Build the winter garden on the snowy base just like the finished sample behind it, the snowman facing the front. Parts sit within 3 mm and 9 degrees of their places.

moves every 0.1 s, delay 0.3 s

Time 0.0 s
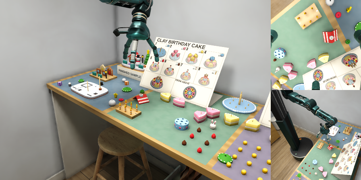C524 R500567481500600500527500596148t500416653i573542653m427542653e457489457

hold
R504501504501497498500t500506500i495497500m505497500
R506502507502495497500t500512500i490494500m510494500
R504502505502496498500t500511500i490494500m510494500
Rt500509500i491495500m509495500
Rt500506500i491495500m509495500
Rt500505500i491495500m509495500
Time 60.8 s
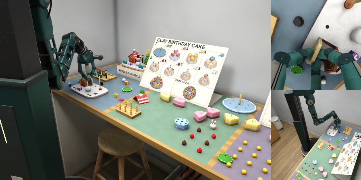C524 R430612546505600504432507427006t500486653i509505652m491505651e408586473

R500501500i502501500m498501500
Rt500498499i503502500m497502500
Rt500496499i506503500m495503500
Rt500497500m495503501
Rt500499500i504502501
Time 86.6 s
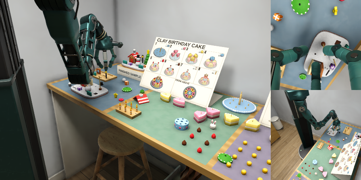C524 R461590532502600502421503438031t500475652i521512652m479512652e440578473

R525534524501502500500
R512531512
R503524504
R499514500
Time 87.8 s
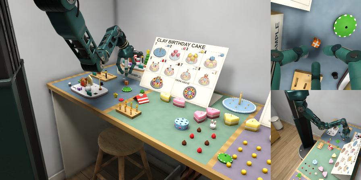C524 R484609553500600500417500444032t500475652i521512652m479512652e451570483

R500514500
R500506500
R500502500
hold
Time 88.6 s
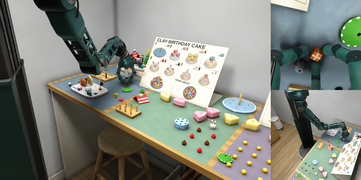C524 R484620554500600500417500444032t500475652i521512652m479512652e450572481

Rt500503499i495497498m505497498
Rt500501500i498499500m501499500
Rt500503501i497498501m503498501
Rt500503501i502501501m498501501
Rt500504500
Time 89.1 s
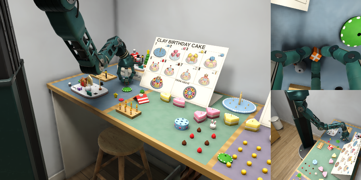C524 R484620554500600500417500444022t500480652i517510652m483510652e450572481

Rt500502499i496497498m504498498
Rt500503498i492495497m508496497
hold
hold
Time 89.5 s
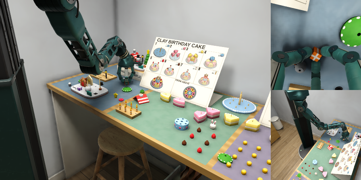C524 R484620554500600500417500444020t500484652i517510653m483510652e450572481

R500487499
R499472499
R495456495
R489446489500499500500
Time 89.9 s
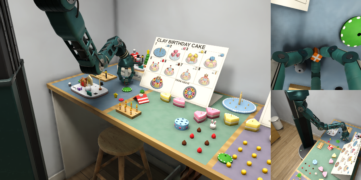C524 R484620553500600500417500444017t500485651i515509652m485509652e450572481

R479447479500497500500
R468454469499496500500
R460470460499495500500
R455485454499494500500
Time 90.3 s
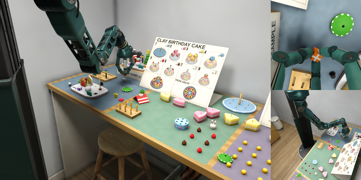C524 R481603551500600501417500444017t500485651i515509653m485509652e450571482

R453499452498492500500
R453510454498491501500
R458524458499491501500
R465535464499492501500
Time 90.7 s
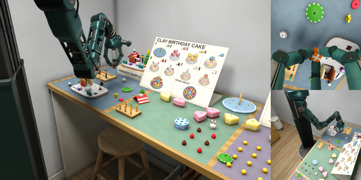C524 R465589535501600502421502438017t500485651i515509653m485509652e443576475

R477542476499495501500
R488542487499497501500
R495534495
R498523499
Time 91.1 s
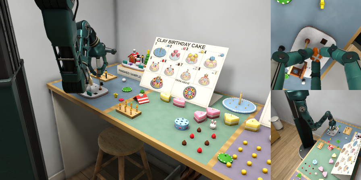C524 R448598518501600501430501429017t500485651i515509653m485509652e435585455

R499511500i493496497
R500503500t500501500
hold
hold
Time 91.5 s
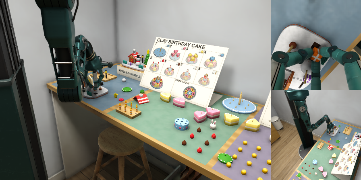C524 R444612514500600500432500427017t500485651i515509653m485509652e435587443

hold
R501505500499500500500
R502510500498499501500m506496497
R501510500
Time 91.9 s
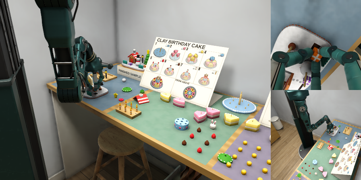C524 R444613514500600500432500427017t500485652i515509652m485509652e435587443

R501507500500500500500
R500507500
R500507500
Rm506496497
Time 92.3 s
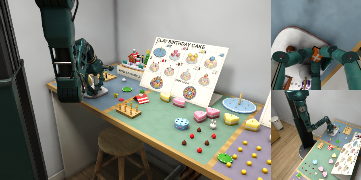C524 R445616514499600498433498426017t500485652i515509652m485509652e435587443

Rm506496497
Rm506496497
Rm506496497
Ri495497498m504497498
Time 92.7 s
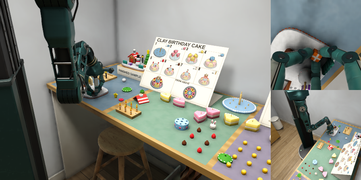C524 R445619514499600498432498426017t500485652i515509652m485509652e435587441

Rt500501500i498499499m502499499
Rt500499500i501500500m499500500
Rt500498500i501501500m499501500
Rt500497500i502501500m498501500
Rt500497500i502501500m498501500
Rt500497500i503502500m497502500
hold
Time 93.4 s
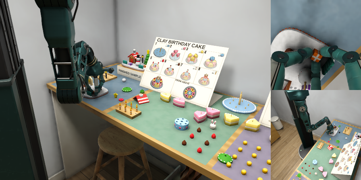C524 R445619514499600499432498426020t500483652i516509653m483510652e435587441

Rm499501500
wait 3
R500492499
R500483500
R503473501500502500500t500499500
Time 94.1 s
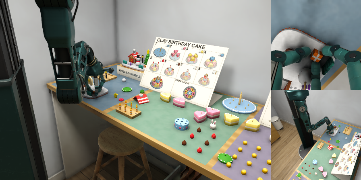C524 R445619514499600499432498426026t500480652i519511652m480511652e435587441

R508468502500505500500t500498500
R524468505500510500500
R540473509500515499500
R550482511500518499500
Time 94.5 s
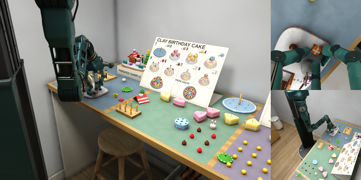C524 R446610514499600499431499428027t500479652i519511653m480511652e435587445

R552491511500519499500
R546496509500516499500
R538498508501512499500
R528499506501507499500
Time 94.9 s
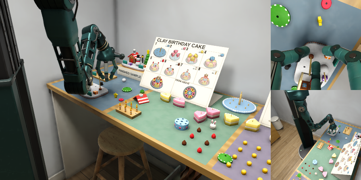C524 R463600518499600499416499445028t500478652i519511653m480511652e439584457

R517500504500504499500
R508500502
hold
hold
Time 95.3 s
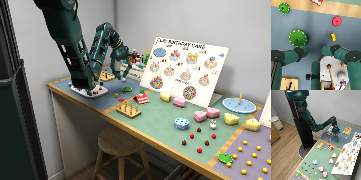C524 R478600521500600500409500459028t500478652i519511653m480511652e445581463

hold
Rt500497502i503502501m498501501
Rt500482506i515509505m485509505
Rt500464506i534520505m466520505
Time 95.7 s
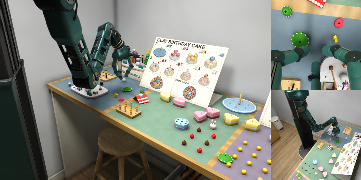C524 R479600522500600500408500460028t500478652i519511653m480511652e446581464

Rt500451500i545526500m454526500
Rt500459495i539522495m461523495
Rt500473494
Rt500486496
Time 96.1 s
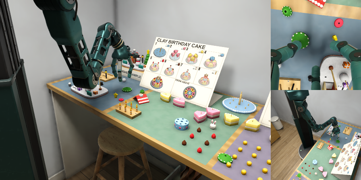C524 R479600522500600500408500460080t500451659i542524658m458524658e446581464

hold
hold
Rt500501500
Rt500505501i499499500m501499500
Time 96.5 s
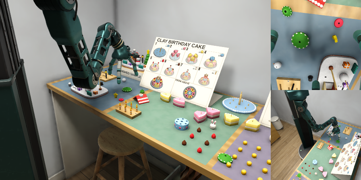C524 R479600522500600500408500460148t500415652i572542653m428542653e446581464

R503501505500501500500t500512501i494497500m506496500
R506501512500502500500t500513500i490494500m510494500
R508502516500503500500t500510500i491495500m510494500
R508504516500503500500t500506500i491495500m510494500
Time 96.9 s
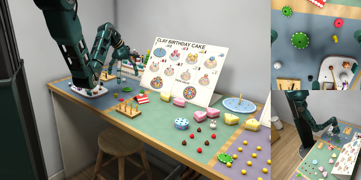C524 R479600522500600500408500460148t500418653i572541653m428542653e446581464

R508507515501504500500t500504500i491495500m510494500
R507509514501504500500t500504500i491495500m510494500
R505513511500504500500t500506500i491495500m510494500
R504516508500503500500t500507500i491495500m510494500
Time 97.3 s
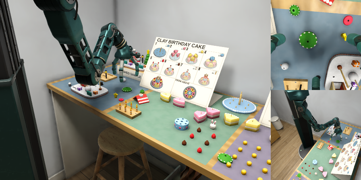C524 R483601528500600500407500464121t500431653i560534653m441534653e448579469

R502516504t500508500i491495500m510494500
R500514501501501499500t500508499i490494499m510494499
R500509500t500508499i490494498m510494494
R500503499500500500500t500508500i490494494m504497499
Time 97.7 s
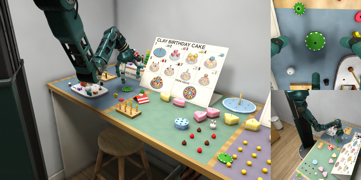C524 R485607533500600500405500469098t500438653i549528653m453527653e449578471

Rt500508500i496498498m504497495
R500500500t500511497i496498496
Rt500508496i499499499m501499499
Rt500502501i493496496m505497499
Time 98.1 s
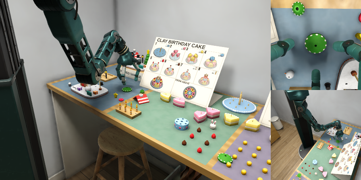C524 R485610533500600500405500469074t500448652i536521649m463521650e448578470

R500504500t500501499i500500498m500500499
R501513500t500503499i499500500m501499499
R501522500t500507498i498499501m503498500
R500526500t500502498i501501500m499501500
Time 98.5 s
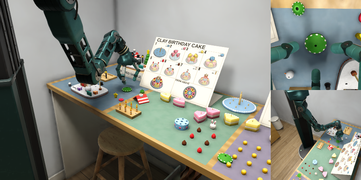C524 R485610533500600500405500469062t500456651i532518646m467519647e448578470

R500525499t500501500i500500499m500500499
R500518500t500501500i497498499m502499499
R500511500t500502500i496498499m504498499
Ri497498499m503498499
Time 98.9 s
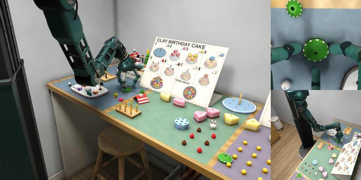C524 R485620533500600500405500469059t500461648i532519646m468518646e447579468

hold
hold
Rt500498498i505503501m495503501
R499502499t500502493i501500494m499500494
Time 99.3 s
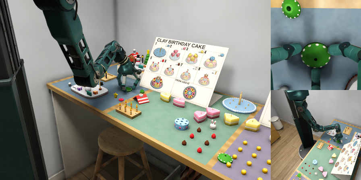C524 R485623533501600500405501470053t500462648i529517645m471517645e447580466

R500503499t500504494i502501500m498501500
R500503500t500504498i497498499m504498499
R500503500t500504499i496498499m504498499
R500502500t500500499i499499496m501499496
Rt500500501i500500499m500500499
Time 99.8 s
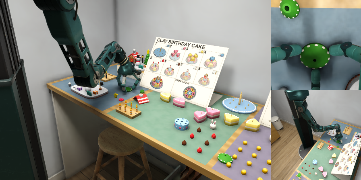C524 R485624533500600500405500469054t500464643i530518642m470518642e447580466

Rt500502500i498499500m503498500
R500501500
Rt500503498i496497498m505497498
Rm504498497
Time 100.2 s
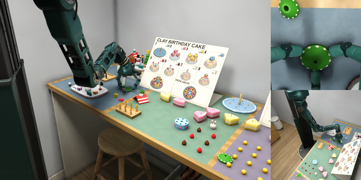C524 R485625533500600500405500469053t500465642i530517641m470517641e447580466

Rt500503498
R500495500m503498498
R499484500500499500500i497498499
R498469500500495500500
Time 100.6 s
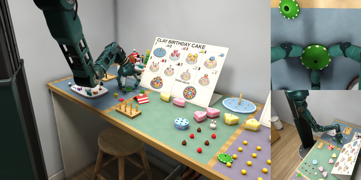C524 R485625533500600500405500469051t500466642i529517642m471517642e447580466

R493455499500490500500
R484448497500485500500
R470451495500481500500
R457462493500480500500
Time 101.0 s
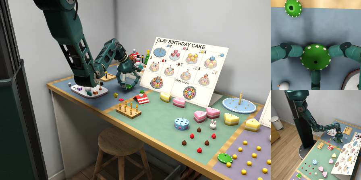C524 R484616533500600500406500465051t500466641i529517641m471517641e447580467

R446480492499480501500
R444493491499482501500
R451499492499486501500
R462502494499491501500
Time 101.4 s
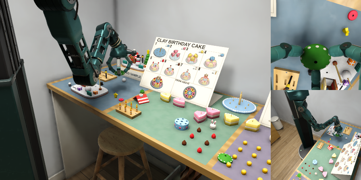C524 R473598531501600501417502444051t500466641i529517641m471517641e444580468

R476506496500496501500
R487507498500498501500
hold
R499501500
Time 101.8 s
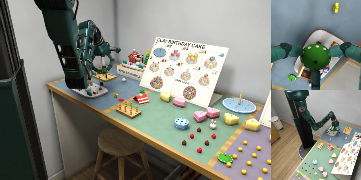C524 R452597527501600500431501428051t500466641i529517641m471517641e437582464

hold
hold
R500505500499500499500
R501510500498500499500
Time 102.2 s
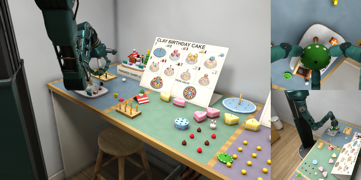C524 R449599527500600500432500426051t500466641i529517641m471517641e436582462

R501510500
R500508500t500504498i498498499m502497499
R500509500
R500512500
R500520500
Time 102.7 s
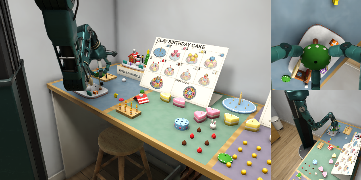C524 R449602527501600498432499426051t500466641i529517641m471517641e436583461

R500527500
R500528500
R500525500
R500519500
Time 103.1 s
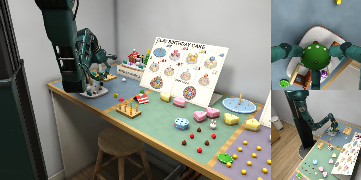C524 R449607527501600498432499426051t500466641i529517641m471517641e436584458

R500512500
R500506500
hold
hold
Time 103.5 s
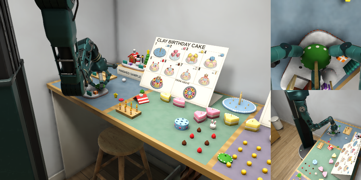C524 R449618527501600498432499426051t500466641i529517641m471517641e436585454

Rt500502499i498498499m502498499
Rt500501500i499499500m501499500
Rt500499501i500500501m500500501
Rt500499501i501501502m499501502
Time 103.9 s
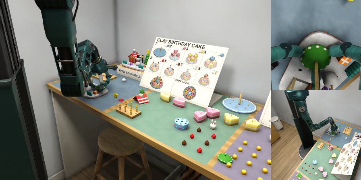C524 R449620527501600499432499426051t500466641i530517641m470517641e436585453

Rt500498503i502501503m498501503
Rt500498503i502501504m498501504
Rt500499503
Rt500498502i501501501m499501501
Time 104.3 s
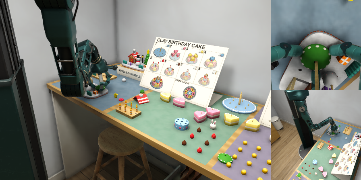C524 R449620527501600499432499426055t500464642i531518643m469518643e436585453

hold
Ri501501500m499501500
Rt500499500
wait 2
R500491500
R500480500
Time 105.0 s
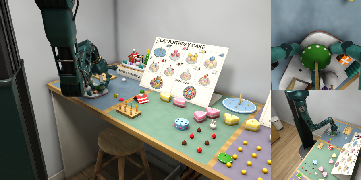C524 R449620527501600499432499426061t500461646i533519646m467519646e436585453

R500469500
R502463498500501500500
R510460489500504500500
R520464479499507500500
R534477471499512500500
